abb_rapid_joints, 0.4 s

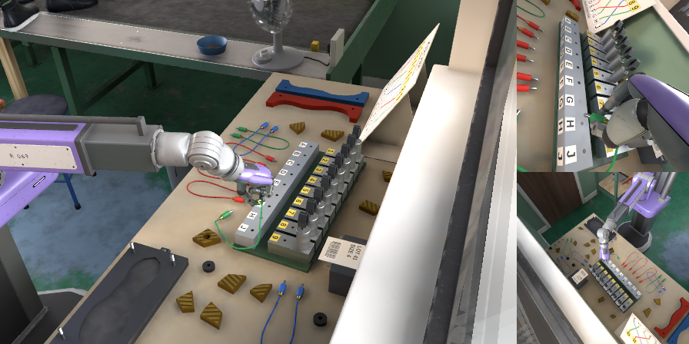R joints -14 92 128 25 -61 -47, 707 246 111, 6 0 -100, 60 80 3, 0, tips 19 37 121, 16 61 122, 7 33 72, -8 29 65, -17 31 58. Torso joints 590. Base. Camera 1142 -647 962, -34 71 -61, 92 40 -4
MoveAbsJ [-14.1,91.8,128.4,24.9,-60.7,-46.6], vmax, fine, tool0;
g_MoveTo 0.0;
Set_thumb [18.7,37.4,121.1];
Set_index [15.9,61.3,122.0];
Set_middle [6.7,33.1,72.0];
Set_ring [-7.6,29.3,65.5];
Set_little [-17.0,31.1,58.0];
Set_torso [589.8];
Set_base [0.0,0.0,0.0];

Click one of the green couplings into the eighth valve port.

MoveAbsJ [-21.2,90.4,70.8,3.9,-42.4,-46.3], vmax, fine, tool0;
Set_thumb [19.6,49.1,116.2];
Set_index [17.3,49.9,119.1];
Set_middle [6.6,32.1,70.5];
Set_ring [-7.8,29.5,63.6];
Set_little [-16.7,31.1,57.6];
Set_base [0.1,-0.1,0.0];
